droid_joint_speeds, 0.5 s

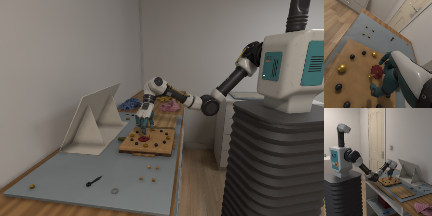R joints 34 8 86 39 -99 -47, 547 -191 80, -5 1 -100, 53 85 -2, 42, tips 15 8 118, 15 85 118, 6 44 75, -10 40 66, -21 39 60. Torso joints 391. Base. Camera 635 620 434, -18 -94 -28, -98 19 0

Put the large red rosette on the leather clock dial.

[0.40, -0.04, -0.68, 0.13, -0.33, -0.84, 0.56, 0.000, 0.000, 0.000, 0.000, 0.002, 0.000, 0.000, 0.000, 0.000, 0.000, 0.000, 0.000, 0.000, 0.000, 0.000, 0.000, 0.000, 0.000, 0.000]
